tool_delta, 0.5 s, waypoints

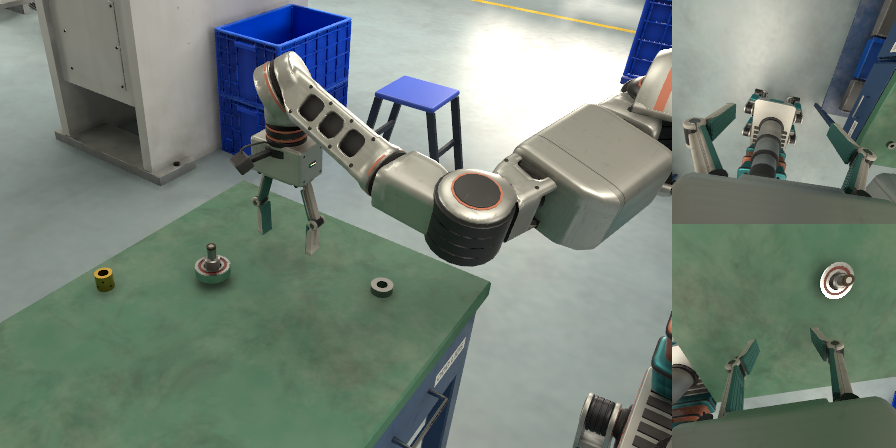R -53 610 879, 2 100 0, -83 1 56, 88. L 499 415 398, 0 100 0, -83 0 56, 144. Camera 718, 3 56 83, 100 -5 0

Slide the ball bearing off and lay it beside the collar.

R568616504499501500500 L500500500500500500500
